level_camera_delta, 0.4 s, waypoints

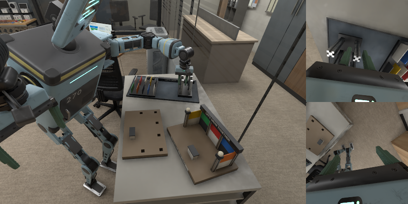R -263 305 226, 1 100 1, -41 1 -91, 110. L 205 586 921, 0 100 0, -99 0 14, 34. Base. Camera 699, 0 63 77, 100 -1 0

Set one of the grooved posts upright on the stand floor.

R500501500499500501500 L500499500500499500466 B500500500
